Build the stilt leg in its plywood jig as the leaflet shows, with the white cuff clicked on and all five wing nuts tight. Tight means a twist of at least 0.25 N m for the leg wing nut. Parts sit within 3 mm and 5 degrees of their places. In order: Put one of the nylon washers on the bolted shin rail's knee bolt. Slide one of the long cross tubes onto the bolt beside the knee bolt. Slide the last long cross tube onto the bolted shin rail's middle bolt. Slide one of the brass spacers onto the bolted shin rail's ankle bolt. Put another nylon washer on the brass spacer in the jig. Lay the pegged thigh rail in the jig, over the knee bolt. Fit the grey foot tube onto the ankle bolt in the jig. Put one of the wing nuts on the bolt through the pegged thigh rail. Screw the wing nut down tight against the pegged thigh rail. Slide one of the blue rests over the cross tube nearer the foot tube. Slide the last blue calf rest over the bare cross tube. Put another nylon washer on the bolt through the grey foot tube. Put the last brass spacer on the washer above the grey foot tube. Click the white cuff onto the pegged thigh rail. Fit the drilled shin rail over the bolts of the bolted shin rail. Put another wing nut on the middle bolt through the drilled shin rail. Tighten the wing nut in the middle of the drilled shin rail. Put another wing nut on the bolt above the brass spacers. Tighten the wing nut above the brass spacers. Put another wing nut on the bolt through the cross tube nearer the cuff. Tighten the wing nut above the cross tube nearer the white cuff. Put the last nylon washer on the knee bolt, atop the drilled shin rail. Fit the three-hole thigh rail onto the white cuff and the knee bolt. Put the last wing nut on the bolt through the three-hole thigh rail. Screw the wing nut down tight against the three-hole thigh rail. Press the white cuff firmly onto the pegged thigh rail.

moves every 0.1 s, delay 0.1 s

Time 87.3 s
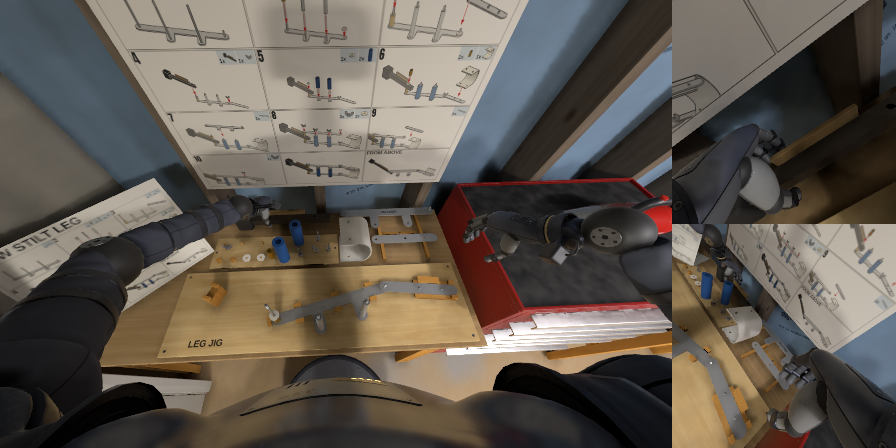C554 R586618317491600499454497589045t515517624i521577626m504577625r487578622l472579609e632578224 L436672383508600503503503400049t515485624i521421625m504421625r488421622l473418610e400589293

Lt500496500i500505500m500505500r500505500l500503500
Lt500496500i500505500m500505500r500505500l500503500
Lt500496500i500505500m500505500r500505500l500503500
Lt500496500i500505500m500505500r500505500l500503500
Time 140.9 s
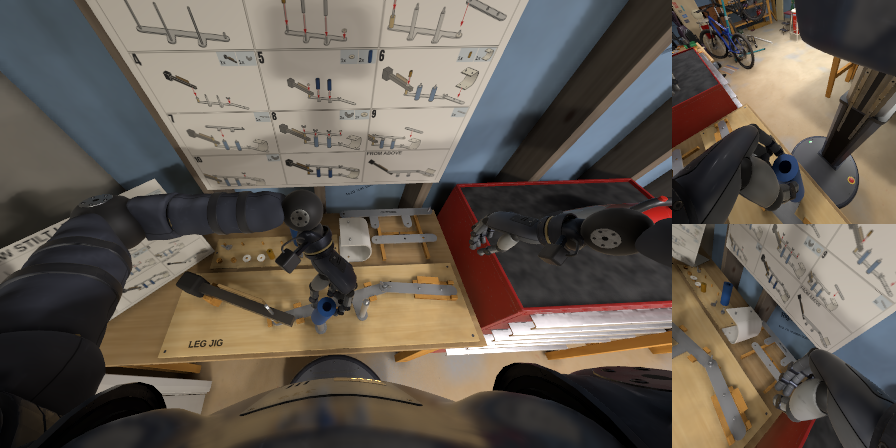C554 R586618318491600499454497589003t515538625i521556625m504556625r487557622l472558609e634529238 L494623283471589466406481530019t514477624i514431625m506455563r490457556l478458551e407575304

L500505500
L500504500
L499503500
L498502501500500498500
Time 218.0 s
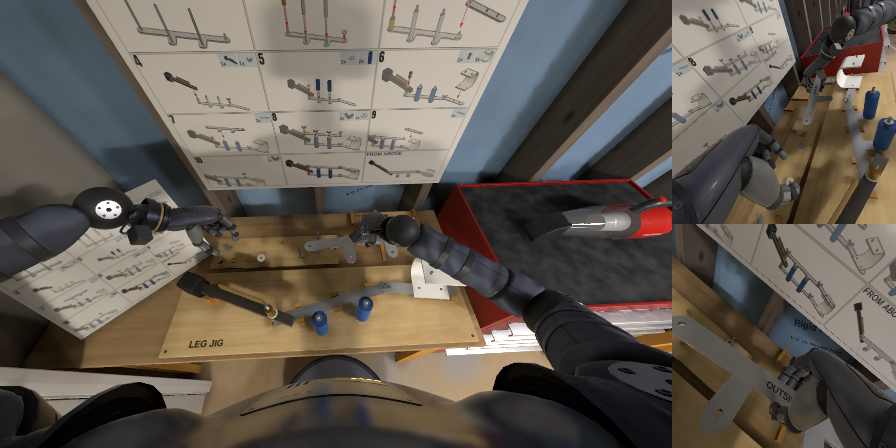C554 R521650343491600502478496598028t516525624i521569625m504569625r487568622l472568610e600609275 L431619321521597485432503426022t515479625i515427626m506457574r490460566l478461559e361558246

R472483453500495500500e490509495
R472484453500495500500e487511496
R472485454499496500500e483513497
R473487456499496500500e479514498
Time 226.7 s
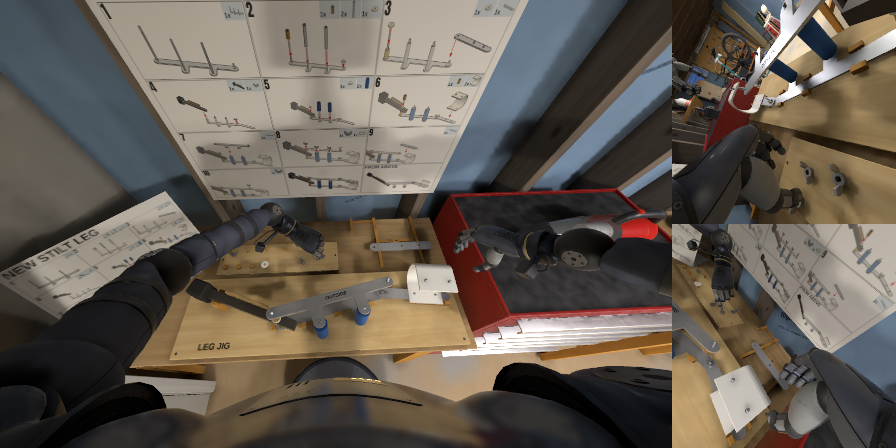C554 R585632318491600499454497589047t515515624i521578626m504578625r488579622l472581610e636540241 L480680350522594525419504558034t515487625i515419626m506457574r490460566l478461559e416601294

R499500499
hold
hold
hold
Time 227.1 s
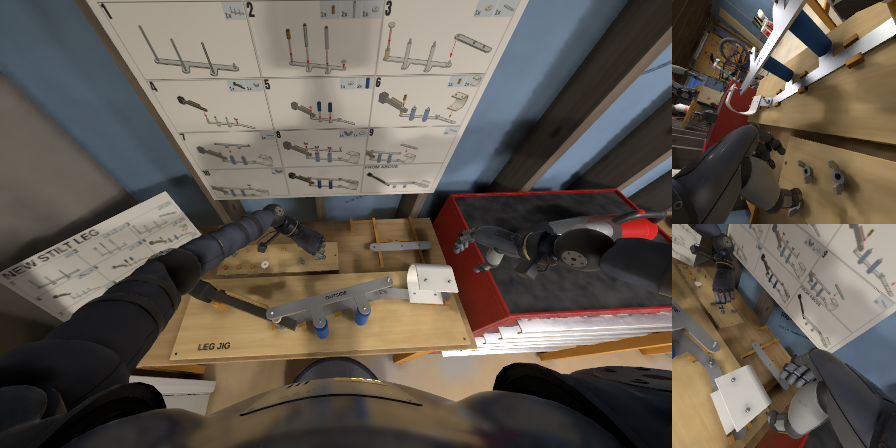C554 R586632318491600499454497589047t515515624i521578626m504578625r488579622l472581610e637540241 L481682351523594525420503560034t515487625i515419626m506457574r490460566l478461559e420602294

hold
L499508500
L499516500
L500518499
L500515500
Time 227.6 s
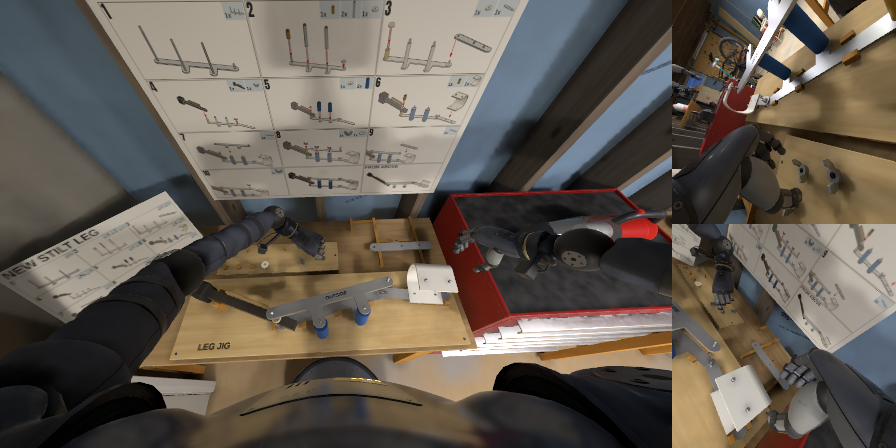C554 R586632318491600499454497589047t515515624i521578626m504578625r488579622l472581610e637540241 L481685351523594526420503560034t515487625i515419626m506457574r490460566l478461559e423603294

L500509500
hold
hold
hold
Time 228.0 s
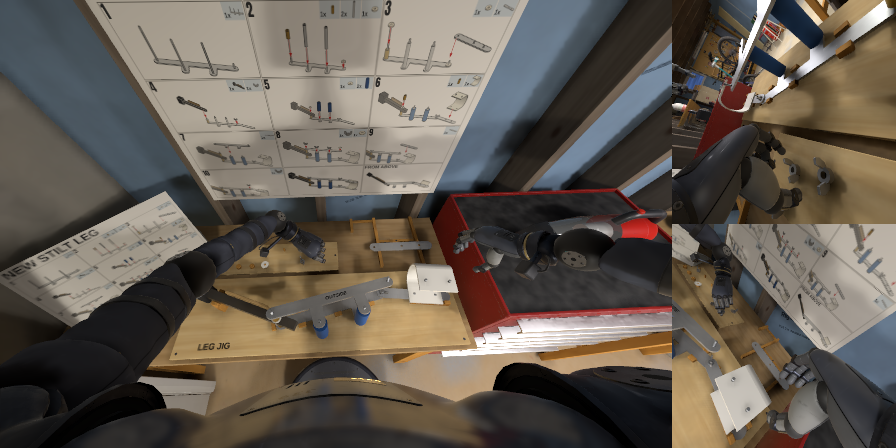C554 R586632317491600499454497589047t515515624i521578626m504578625r488579622l472581610e636540241 L481689351523594525420503560034t515487625i515419626m506457574r490460566l478461559e426604294

hold
hold
Lt500492500i500505500
hold
Li500505500
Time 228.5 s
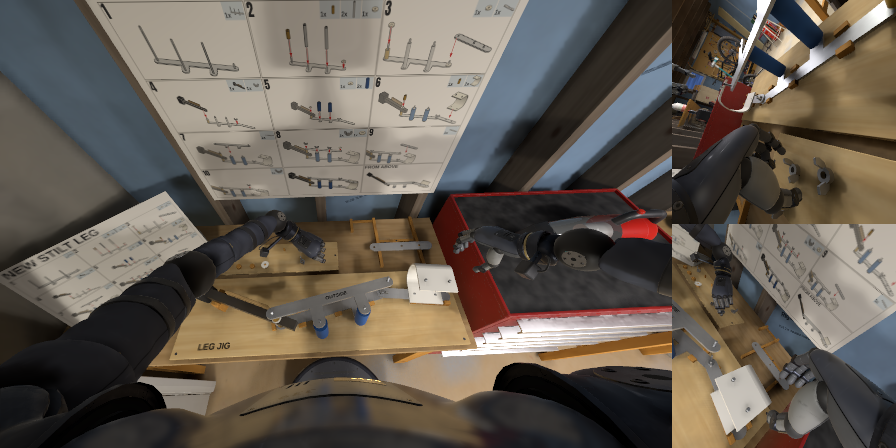C554 R586632318491600499454497589047t515515624i521578626m504578625r488579622l472581610e637540241 L481689351523594526420503560032t515486625i515420626m506457574r490460566l478461559e426604294

Lt500495500i500506500
Lt500495500i500506500
Lt500495499i500507499
Lt500498499i500504499
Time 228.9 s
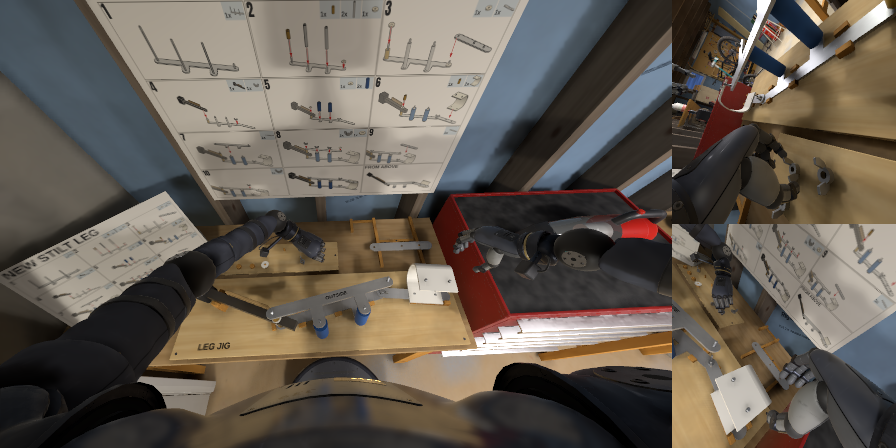C554 R586632318491600499454497589047t515515624i521578626m504578625r488579622l472581610e637540241 L481689351523594526420503560021t515478625i515426626m506457574r490460566l478461559e426604294

Lt500494498i500508498m500500499r500499499l501500499
Lt501488498i501511498m501500497r500500497l501500497
Lt501487497i501511498
Lm500500497r500500497l501500497
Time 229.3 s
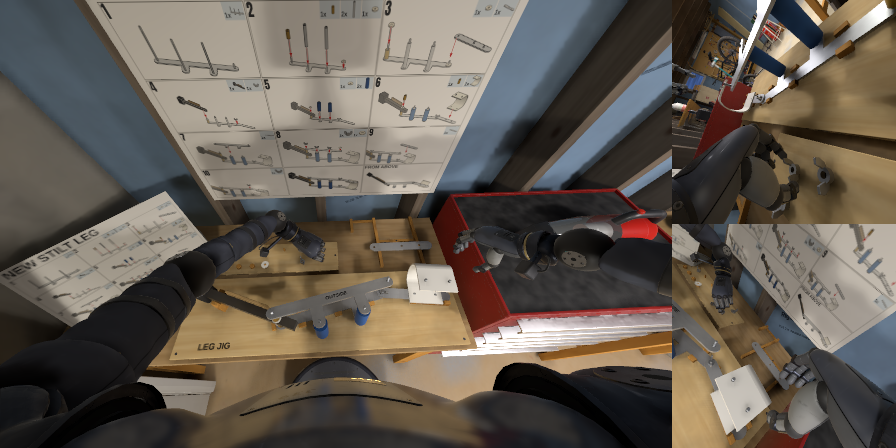C554 R586632318491600499454497589047t515515624i521578626m504578625r488579622l472581610e637540241 L481689351523594526420503560020t515478624i515428625m506457573r490460565l479461558e426604294

Li501512498m500500497r500500497
Lt500489498m500500497r500500497l500500498
Lm500500497r500500497l500500498
hold
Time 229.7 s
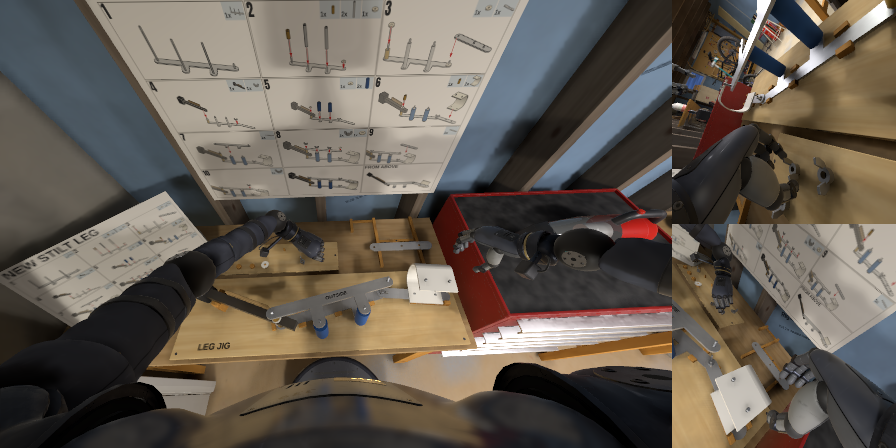C554 R586632318491600499454497589047t515515624i521578626m504578625r488579622l472581610e637540241 L481689351523594526420503560019t515476624i515428625m507457569r490460561l479461555e426604294

L500494499500499500500m500500497r500499497l500499498e489497500
L500484497500498500500e478494499
L500475492500496500500e466492494
L502469482500494500500m500499498r499499499l500499499e457490489
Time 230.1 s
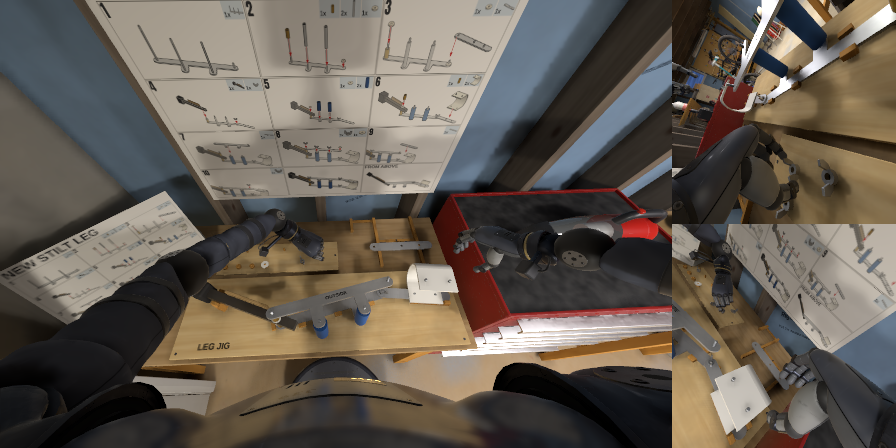C554 R586632317491600499454497589047t515515624i521578626m504578625r488579622l472581610e636540241 L481686350522594526419503559019t515477624i515428625m507457565r490460558l479460552e422603294

L503466473500493500500e454488486
L504463466500491500500e454485484
L505462462500489499500m500499499r500499499l500499499e457482483
L506463459500488499500
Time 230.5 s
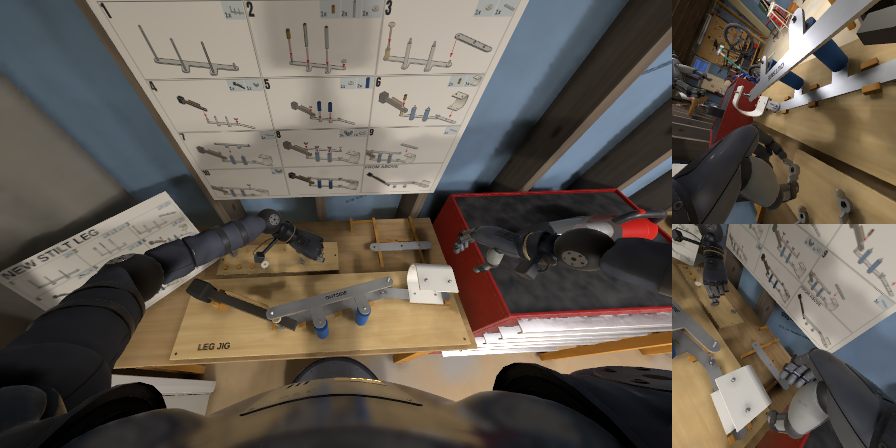C554 R586632318491600499454497589047t515515624i521578626m504578625r488579622l472581610e637540241 L482672340518594529413502549020t515477624i515428625m507456563r490459557l478459552e403597289

L507464457499487499500
L507465457499487499500
L506466457499487499500
L506468455499487500500
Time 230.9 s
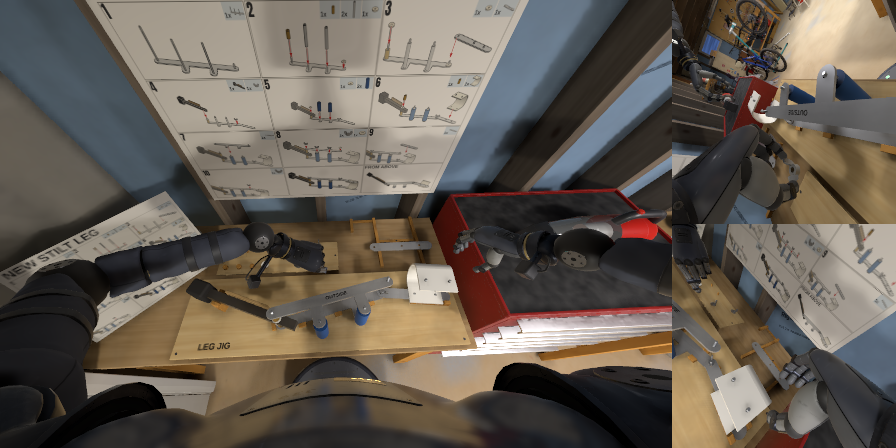C554 R586632318491600499454497589047t515515624i521578626m504578625r488579622l472581610e637540241 L484656322513594532405503532020t515477624i515428625m506455563r490458556l478458551e388590282

L507472454499487500500
L507478452500487500500
L506488451500488500500
L506502455500490500500
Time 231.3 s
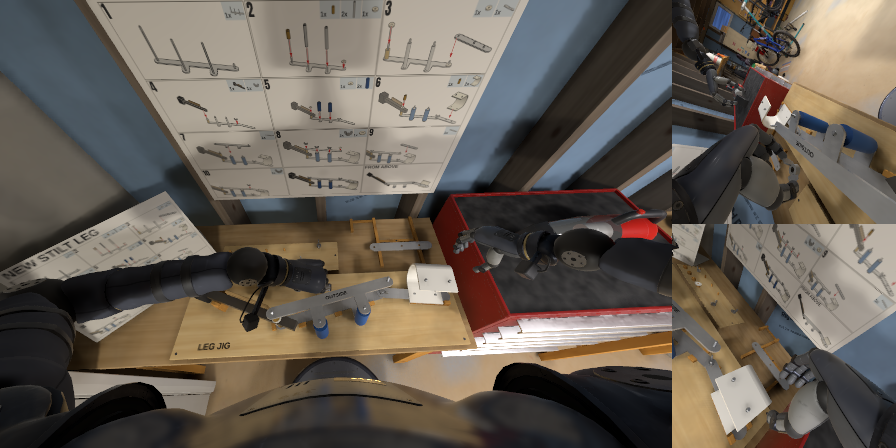C554 R586632318491600499454497589047t515515624i521578626m504578625r488579622l472581610e637540241 L486644302507594534401503513020t515477624i515428625m506455563r490458556l478458551e382592273

L505513463500492500500
L503517475500494500500
L502514486500497500500
L501508494500499500500
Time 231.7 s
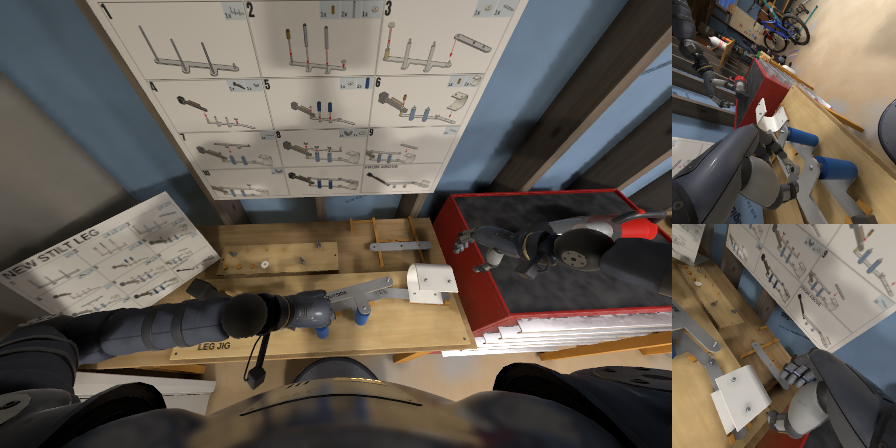C554 R586632318491600499454497589047t515515624i521578626m504578625r488579622l472581610e637540241 L488647286503594534400503500020t515477624i515428625m506455563r490458556l478458551e383601262

hold
hold
hold
L500501500
L499502500
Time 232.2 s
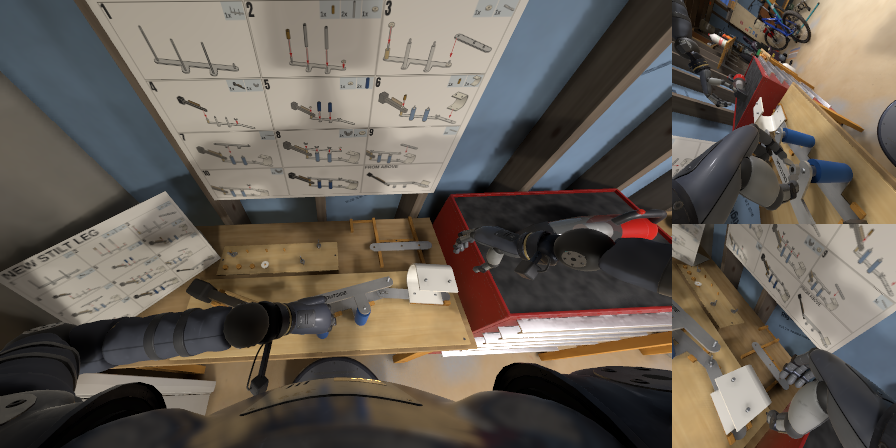C554 R586632318491600499454497589047t515515624i521578626m504578625r488579622l472581610e637540241 L488649285503594534400503499020t515477624i515428625m506455563r490458556l478458551e384603260

L499503499
L500505499
L500506500
L500505500
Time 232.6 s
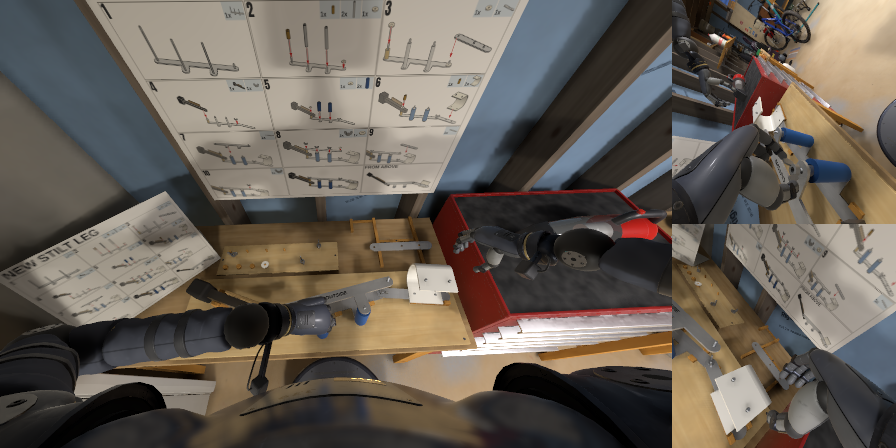C554 R586632318491600499454497589047t515515624i521578626m504578625r488579622l472581610e637540241 L488651284503594534400503499020t515477624i515428625m506455563r490458556l478458551e384603259

L500505500
L500505500
L500505500
L500506499
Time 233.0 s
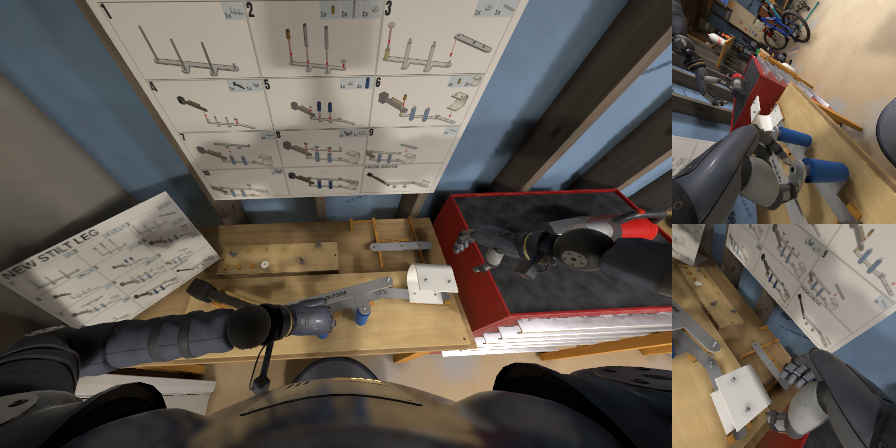C554 R586632318491600499454497589047t515515624i521578626m504578625r488579622l472581610e637540241 L488653285503594534400503499020t515477624i515428625m506455563r490458556l478458551e384604259

L500505499
L500503500
hold
hold
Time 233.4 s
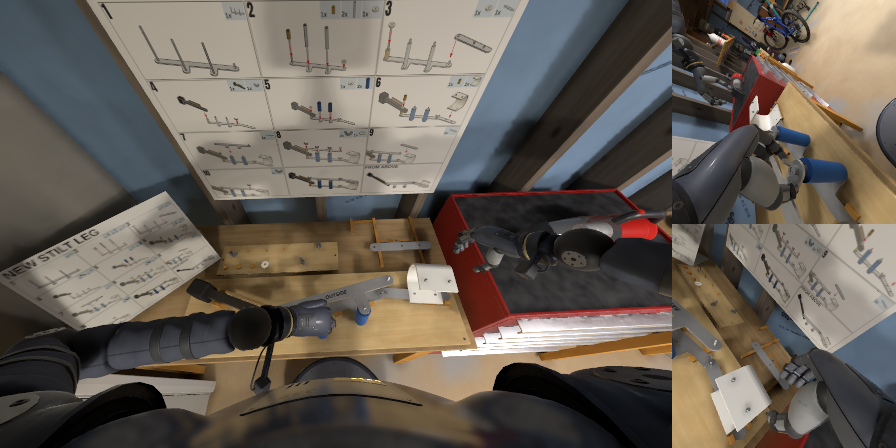C554 R586632318491600499454497589047t515515624i521578626m504578625r488579622l472581610e637540241 L488655285503594534400503499021t514478624i514429625m506455563r490458556l478458551e384604258

L500500500
hold
hold
hold
L500500500
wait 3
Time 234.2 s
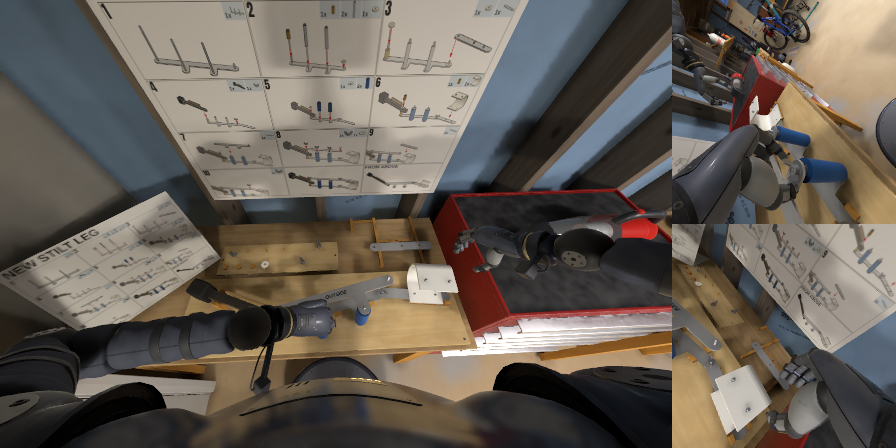C554 R586632318491600499454497589047t515515624i521578626m504578625r488579622l472581610e637540241 L488655284503594534400503499021t514478624i514429625m506455563r490458556l478458551e384604258

hold
L500500500
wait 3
Lt500492499i501507499r500499500
Lt500498500i500502500r500499500
Lt500501500i500499500r500501500
Lt500502500i500498500r500501500
Lt500503500i500497500
Lt500505500i500495500m500500501r500500501l500500501
Lt501509500i501491500m500501505r500500503l500502504
Li501493500m500501506r500501503l500501503
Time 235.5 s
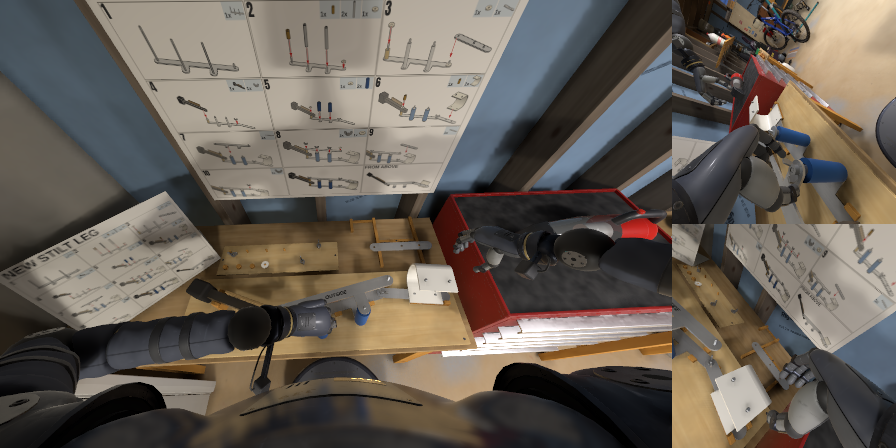C554 R586632318491600499454497589047t515515624i521578626m504578625r488579622l472581610e637540241 L488655284503594534400503499029t514483625i514423626m506455563r490458557l478458551e384604258

Lm500500506r500501506l501502505
Lm500500506r500501505l500500503
L499500502498499500500m500501505r500500504l500500503
L497502508492496500500r500500502l500500502
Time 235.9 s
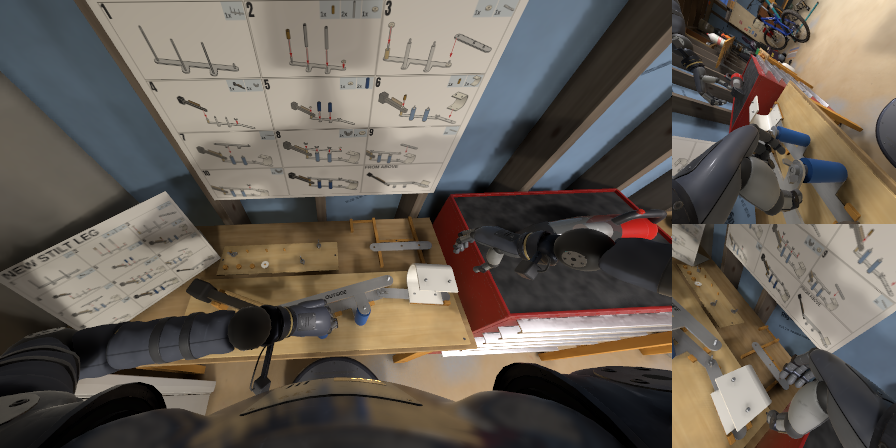C554 R586632318491600499454497589047t515515624i521578626m504578625r488579622l472581610e637540241 L488655284503594534400503499037t515489625i515418626m506456572r490460563l478460557e384604258

L494503512486494500500r500500502
L489502511484493500500r500500502
L487500505484493500500l501500501
L493499495485493500500
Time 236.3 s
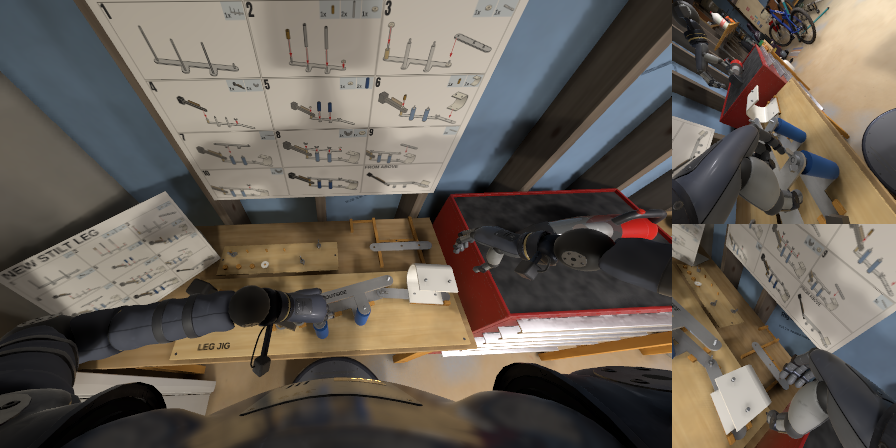C554 R586632317491600499454497589047t515515624i521578626m504578625r488579622l472581610e637540241 L484656288500599515401502490037t515489625i515418626m506457574r490460566l478460558e383601262

L499499487488494500500l501501501
L500500485493497500500
L498500485i500501500
L495500486
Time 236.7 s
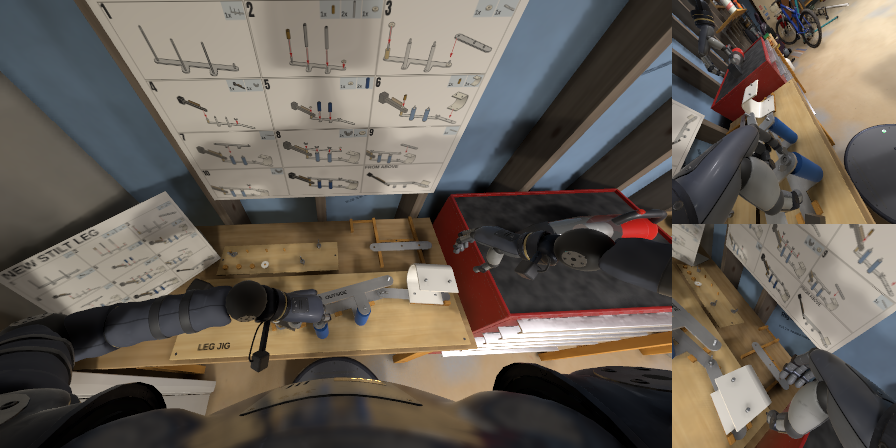C554 R586632317491600499454497589047t515515624i521578626m504578625r488579622l472581610e637540241 L483656283500600500402500482037t515489625i514416626m506457574r490460566l479461560e382599263

L491500488i501502500
L488500491i502504500
L487501495
L486501500i502507500
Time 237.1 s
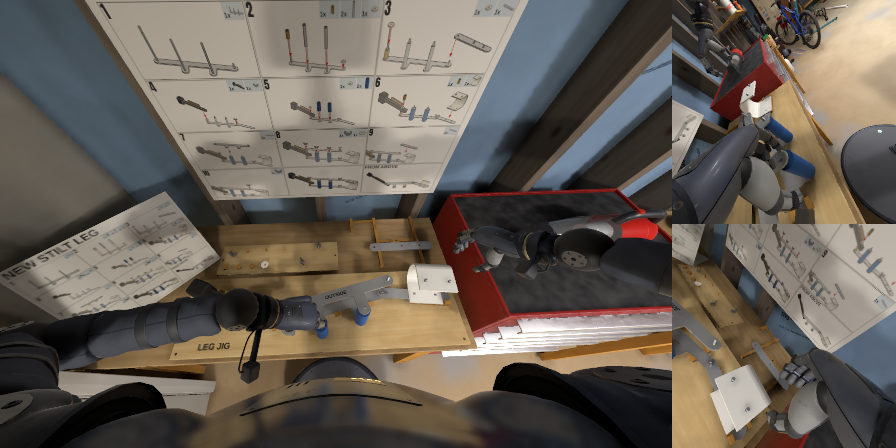C554 R586632318491600499454497589047t515515624i521578626m504578625r488579622l472581610e636540241 L479655279500600500402500483039t515489625i514413625m506457574r490460566l479461560e379597259

L486501504i501508500
L488501509500500500500i501509500
L491501512
L496501514i500507500
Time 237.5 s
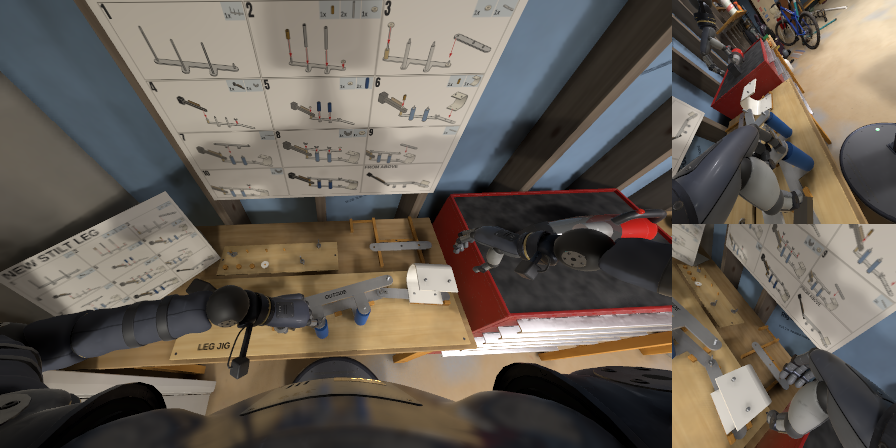C554 R586632318491600499454497589047t515515624i521578626m504578625r488579622l472581610e636540241 L475656281500600499401500483037t515489625i517418626m506457574r490460566l479461560e376593258

L500500514i499504499
L505500514i498502499
L508500512i498499500
L511500509i497496500
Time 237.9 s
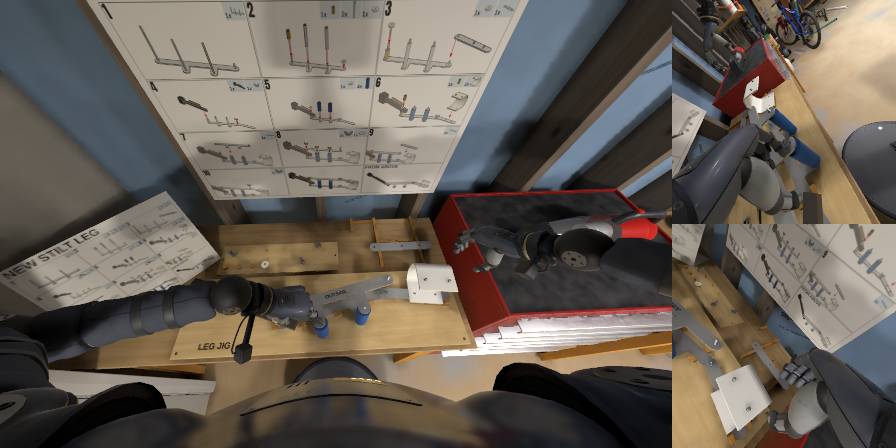C554 R586632318491600499454497589047t515515624i521578626m504578625r488579622l472581610e637540241 L476656286500600499401500483033t515489625i517425625m506457574r490460566l479461560e377593261

L513501505i497494501
L513501501i498491500
L513500497i499490500
L512500492i499489500
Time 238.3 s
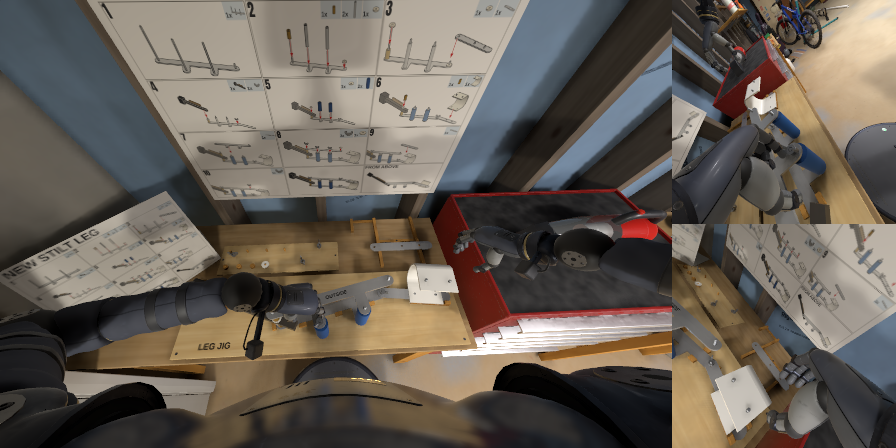C554 R586632318491600499454497589047t515515624i521578626m504578625r488579622l472581610e637540241 L481656287500600500402500483033t515489625i514424625m506457574r490460566l479461560e381596263

L509500488i500491500
L504500485i501493500
L500500485
L496500486
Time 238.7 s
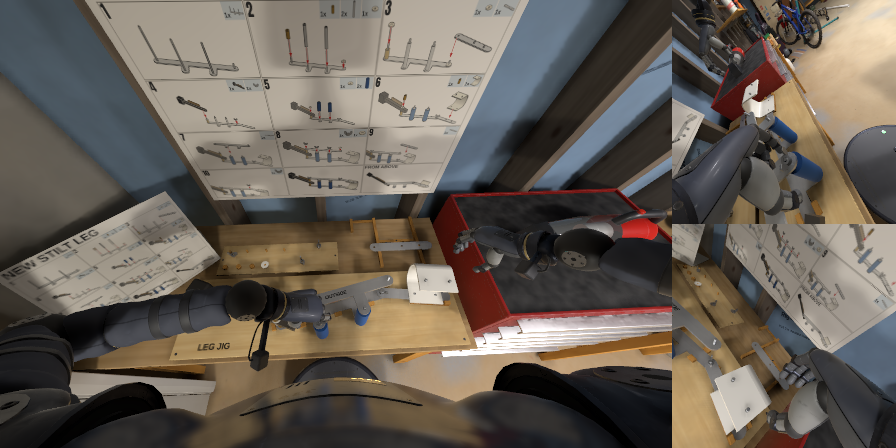C554 R586632317491600498454497589047t515515624i521578626m504578625r488579622l472581610e637540241 L483656283500600500402500482039t515489625i513413625m506457574r490460566l479461560e382599262

L492500488i502501501
L489501491i503504501
L487501495i503507501
L486501499i503509501
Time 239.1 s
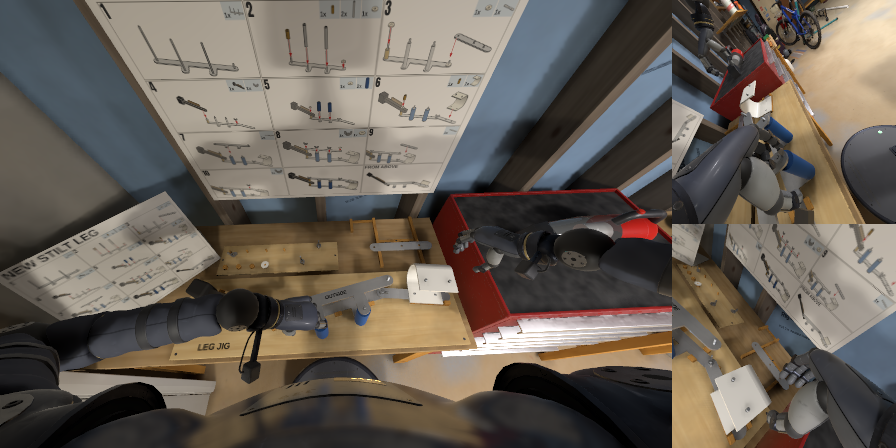C554 R586632317491600499454497589047t515515624i521578626m504578625r488579622l472581610e636540241 L480656279500600500402500482041t515489625i514409625m506457574r490460566l479461560e379598259

L486501503i502510500
L488501508i501511500
L491501512i500511500
L495501514i499510500
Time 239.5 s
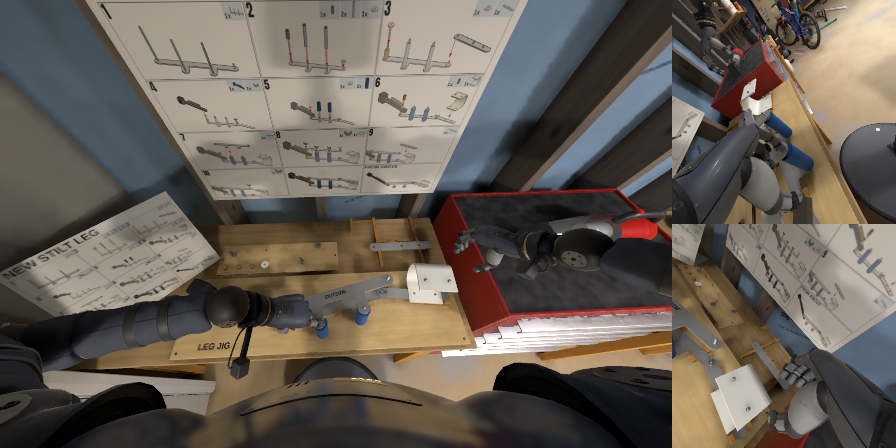C554 R586632318491600499454497589047t515515624i521578626m504578625r488579622l472581610e636540241 L475656281500600499402500483038t515489625i517416626m506457574r490460566l479461560e376593258

L499500515i499507499
L504500514i498503499
L508500512
L511500509i497497500
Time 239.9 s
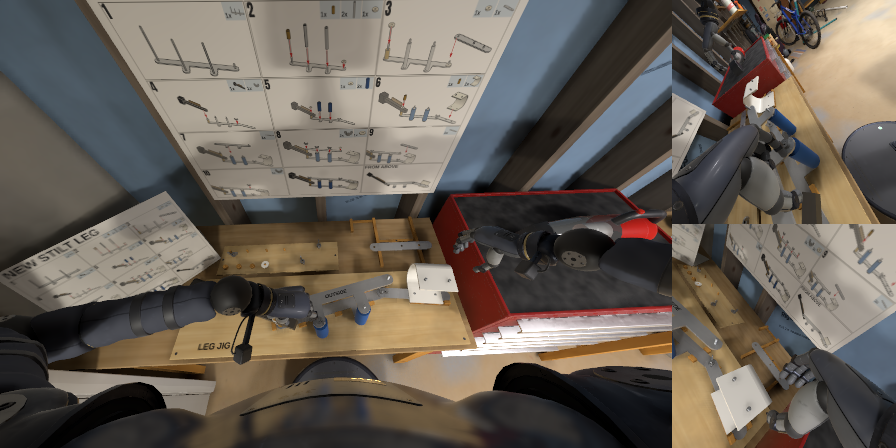C554 R586632318491600499454497589047t515515624i521578626m504578625r488579622l472581610e637540241 L476656286500600499401500483033t515489625i517425625m506457574r490460566l479461560e377593261

L512501506i497494501
L513501502i497491501
L513500499i498490501
L509500498i499489500
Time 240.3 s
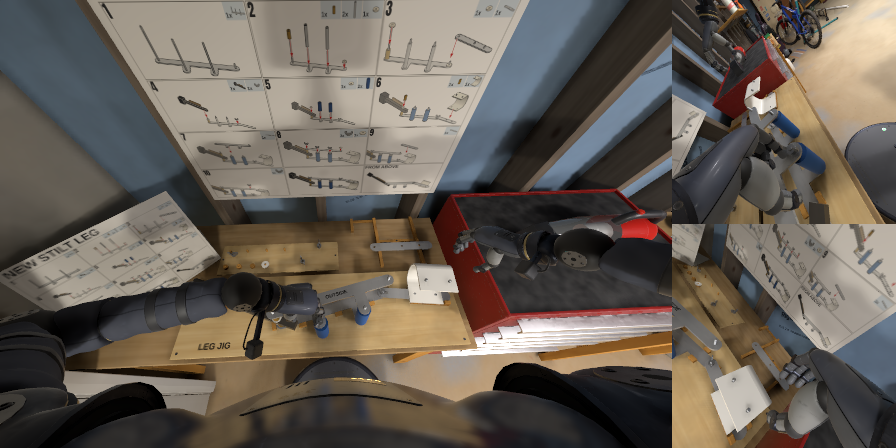C554 R586632318491600499454497589047t515515624i521578626m504578625r488579622l472581610e637540241 L481656288500600500402500483033t515489625i514425625m507457574r490460566l479461560e381596263

R501500500 Li500490500
Li501492499
hold
hold
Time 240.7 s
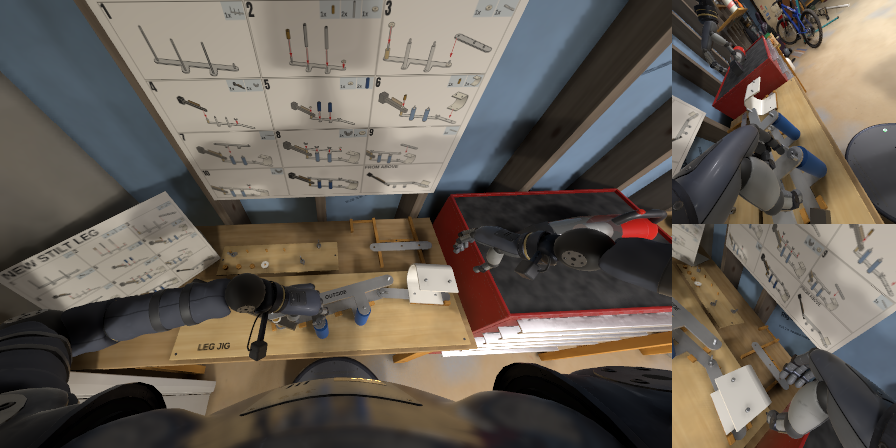C554 R586632318491600499454497589047t515515624i521578626m504578625r488579622l472581610e637540241 L482656287500600500402500482037t515489625i514416625m507457574r490460566l479461560e382598264

L504500494i501497500
L507500489
L505500486i502499501
L502500486
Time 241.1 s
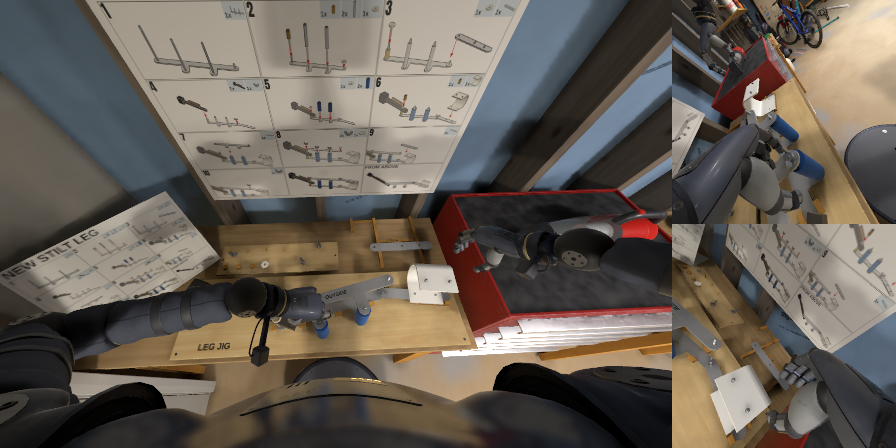C554 R586632317491600498454497589047t515515624i521578626m504578625r488579622l472581610e637540241 L483656285500600500402500482038t515489625i514414625m507457574r490460566l479461560e382599263

L497500486i502501501e495497495
L493500487i502502500
L489500490i502504500
L488500494i502506500
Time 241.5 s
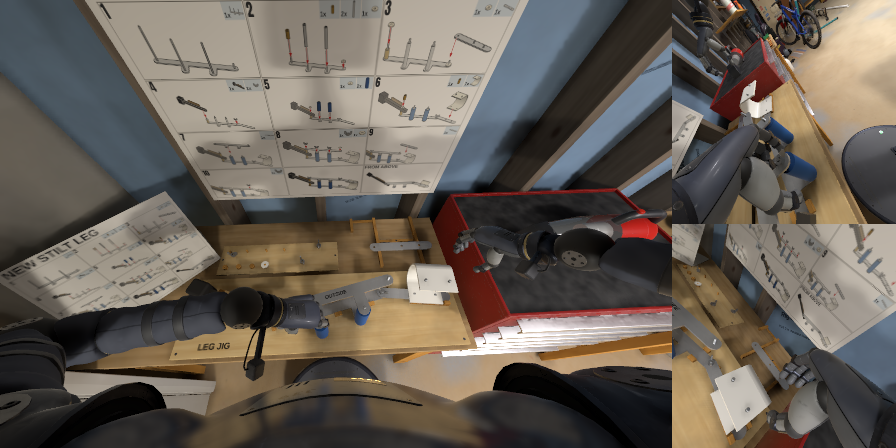C554 R586632318491600499454497589047t515515624i521578626m504578625r488579622l472581610e637540241 L481656280500600500402500482040t515489625i515412625m507457574r490460566l479461560e380598261

L486501499i501507500
L486501502i501508500
L488501507i500509500
L490500511
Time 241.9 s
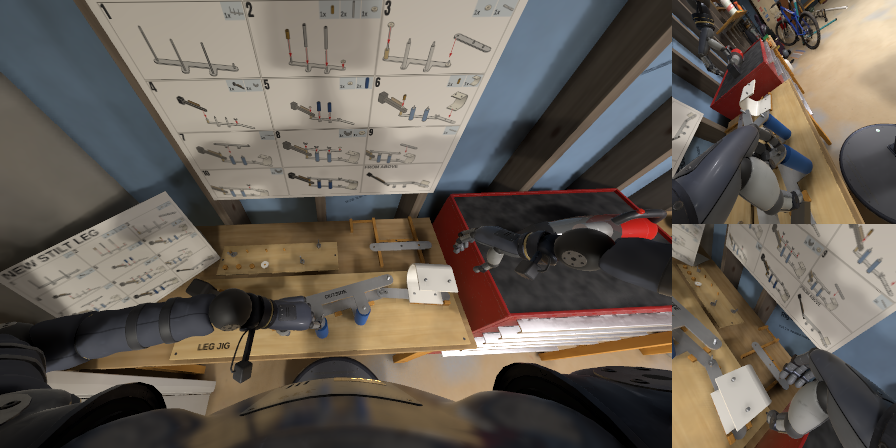C554 R586632318491600499454497589047t515515624i521578626m504578625r488579622l472581610e636540241 L476656280500600500402500483038t515489625i517414625m507457574r490460566l479461560e376594258

L494500514i499508500
L498501514
L503501514
L506500513i498501500
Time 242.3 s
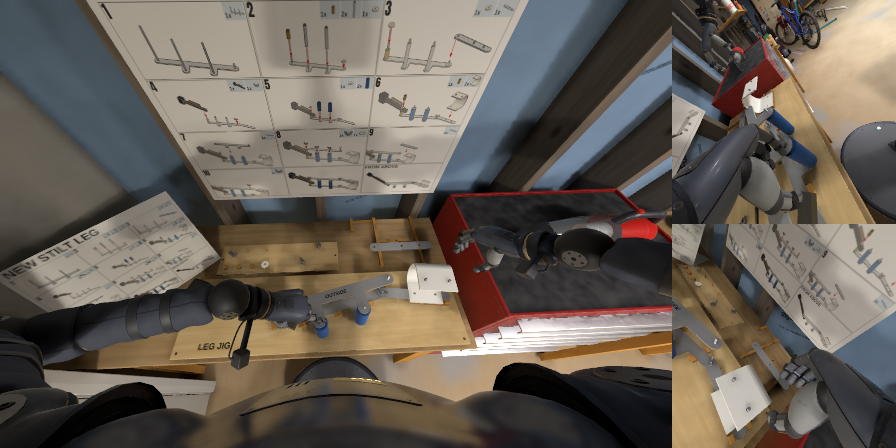C554 R586632318491600499454497589047t515515624i521578626m504578625r488579622l472581610e637540241 L475656285500600499401500483034t515489625i517423626m507457574r490460566l479461560e376592260

L509500510i498498500
L512500508i497495500
L513500504i498493500
L514500499i498491500
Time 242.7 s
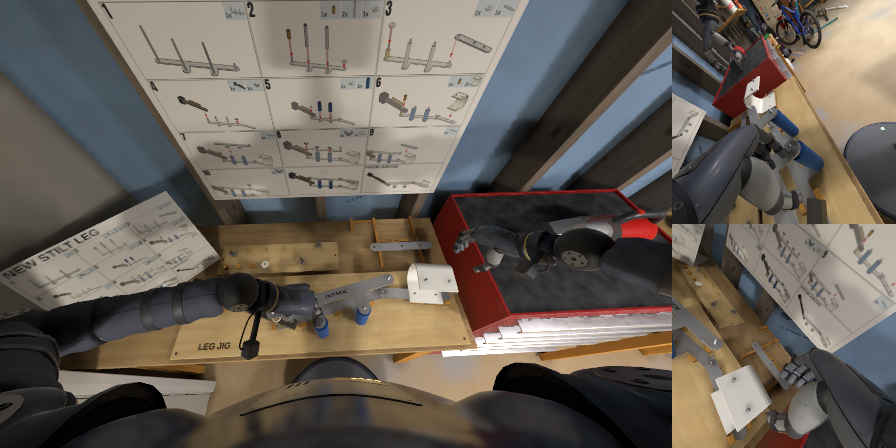C554 R586632318491600499454497589047t515515624i521578626m504578625r488579622l472581610e637540241 L479656288500600499401500483032t515489625i515426625m507457574r490460566l479461560e379595263

L513501494i499490500
L511500490i499489500
L506500486i500492499
L502500485i501494499
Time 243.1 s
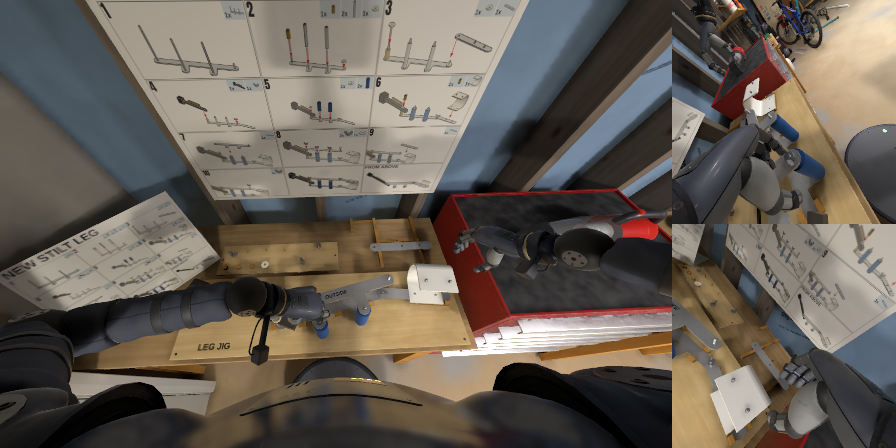C554 R586632317491600498454497589047t515515624i521578626m504578625r488579622l472581610e637540241 L483656285500600500402500482037t515489625i513417625m507457574r490460566l479461560e382598264

L498500486
L494500487i502500501
L490501490i503503501
L488501493i503505501
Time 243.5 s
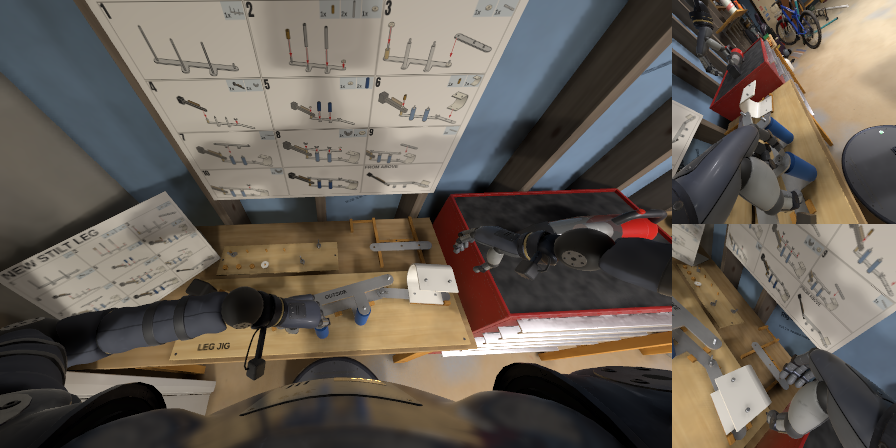C554 R586632318491600499454497589047t515515624i521578626m504578625r488579622l472581610e637540241 L481656280500600500402500482041t515489625i513410625m507457574r490460566l479461560e381598261

L487501497i503507501
L486501501i502509501
L487500506i501510500
L489501510i500510500
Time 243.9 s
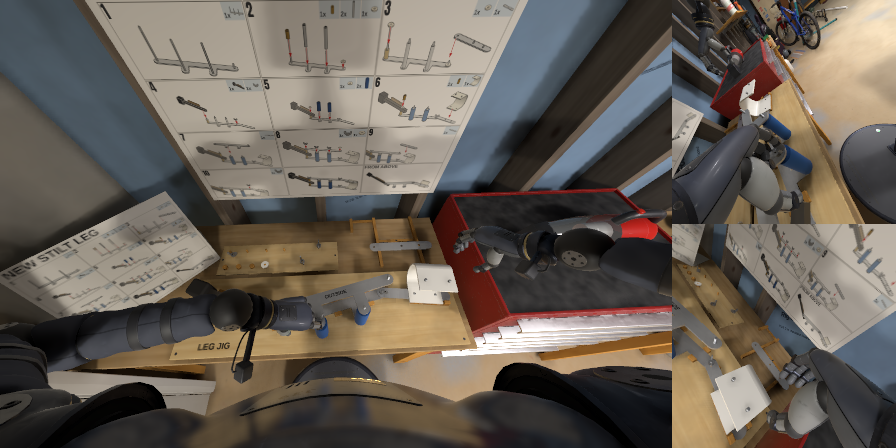C554 R586632318491600499454497589047t515515624i521578626m504578625r488579622l472581610e636540241 L476656280500600500402500483039t515489625i517413626m507457574r490460566l479461560e376595258

L493501513i499509500
L497500515i499507500
L502500514
L506500513i498501500
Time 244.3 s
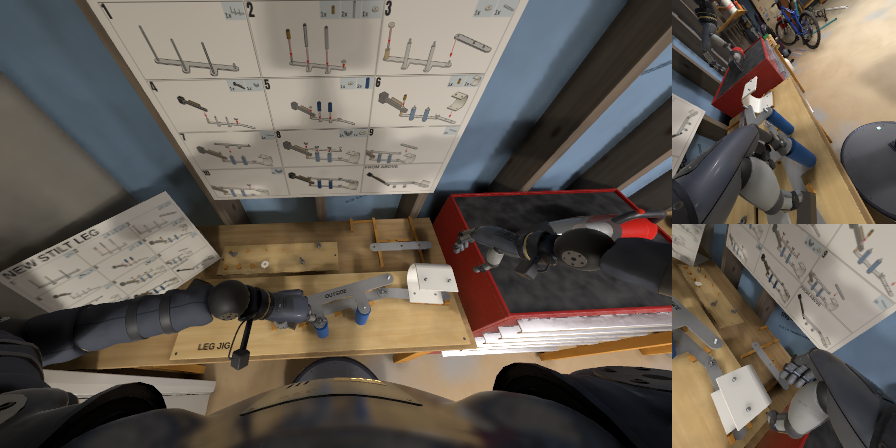C554 R586632318491600499454497589047t515515624i521578626m504578625r488579622l472581610e637540241 L475656285500600499401500483034t515489625i517422626m507457574r490460566l479461560e376592260

L510500510
L512501508i498496500
L513501504i498494500
L513500500i498491500
